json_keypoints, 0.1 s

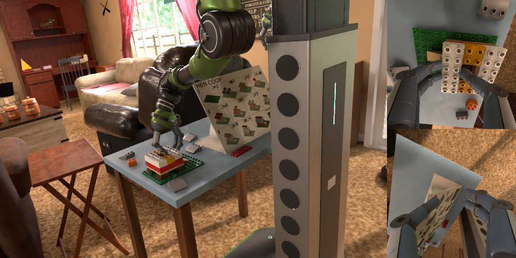R 300 -419 342, 0 0 -100, -86 -50 0, 42, tips 0 -30 145, 12 30 146, -12 29 147. L 272 246 77, 1 -5 -100, 3 100 -5, 25, tips 0 21 144, 12 -21 146, -12 -21 146. Base. Camera -513 735 462, 75 -58 -33, -64 -76 -13
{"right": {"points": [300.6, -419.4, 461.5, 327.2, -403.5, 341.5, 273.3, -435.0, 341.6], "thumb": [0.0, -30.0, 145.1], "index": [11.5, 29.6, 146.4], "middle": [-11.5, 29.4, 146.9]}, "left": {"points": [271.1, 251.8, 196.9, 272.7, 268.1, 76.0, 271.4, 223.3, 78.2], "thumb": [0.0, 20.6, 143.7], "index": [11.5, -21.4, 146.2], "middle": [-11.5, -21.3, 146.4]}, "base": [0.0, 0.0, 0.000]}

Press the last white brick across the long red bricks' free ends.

{"right": {"points": [300.6, -419.2, 461.6, 327.3, -403.3, 341.6, 273.3, -434.8, 341.7], "thumb": [0.0, -29.8, 145.0], "index": [11.5, 29.1, 147.1], "middle": [-11.5, 29.3, 147.0]}, "left": {"points": [268.7, 250.9, 195.7, 270.1, 259.8, 75.0, 269.2, 229.7, 76.6], "thumb": [0.0, -6.4, 131.7], "index": [11.5, 5.5, 134.2], "middle": [-11.5, 5.7, 134.4]}}
